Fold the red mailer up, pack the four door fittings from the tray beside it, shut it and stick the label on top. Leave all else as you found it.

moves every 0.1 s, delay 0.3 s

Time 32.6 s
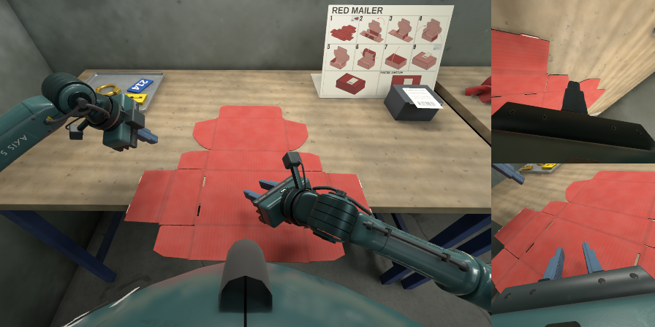C547 R504608334450556566579500561044e600592269 L443599366537584539490462592000e384566281 E500548

R493510500500500500540 L504496513495503481500
R495508500500500500535 L504496512495503482500
R497506500 L504495512495503482500
R499504500 L503495512495503482500
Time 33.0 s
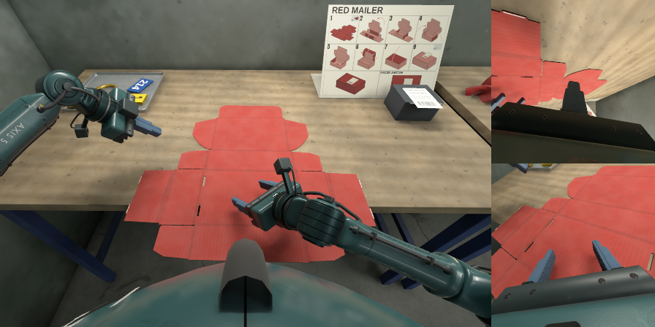C547 R501613334450556566579500561080e596594268 L444598372560574530485473595000e388568284 E500548

R500504500 L503495513495503482500
R500504500 L503495513494502482500
R500504500 L503494513494502482500
R500504500 L502494513495503482500
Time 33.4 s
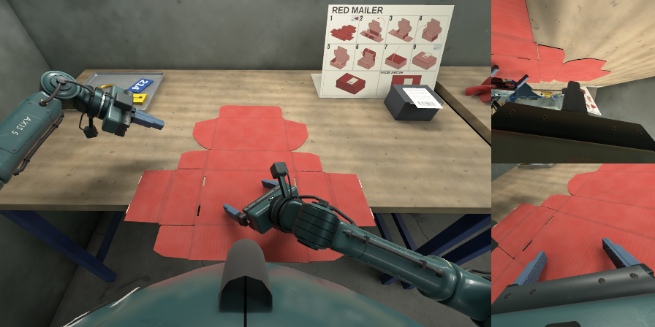C547 R500615334449555566579500561106e596595268 L446595377579557522483485597000e395570290 E500548

R501504500 L501495512495503483500
R501504500 L501498507497501489500
hold
hold
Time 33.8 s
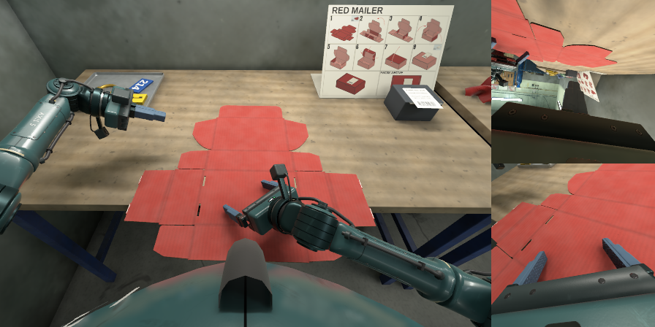C547 R500616334449555566579500561106e596596267 L447593382592535515485498599000e406568300 E500548

L500500501
hold
R500505499 L502502502
R500505499500500499500 L504503504
R501505499504500499500 L506503505
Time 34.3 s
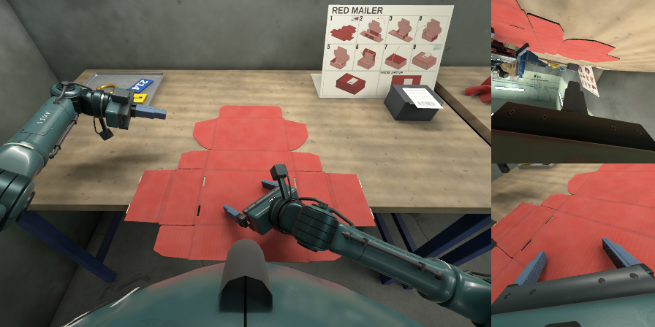C547 R500616334449555567579500561106e596596267 L447593383594532515485499599000e407567301 E500548

R502504500510500499500 L505503505
R502503499513500498500 L505503504
R501503499514501498500 L505503504
R501504499514501498500 L505504505
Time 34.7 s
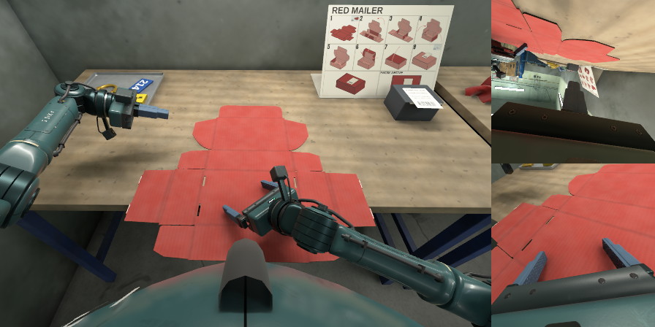C547 R499615334449551569579497561106e596597264 L449594384593532515485499599000e409566303 E500548

R501504500514501498500 L505503505
R502504500513501497500 L504502503
R502504500513501497500
R502504500514501498500
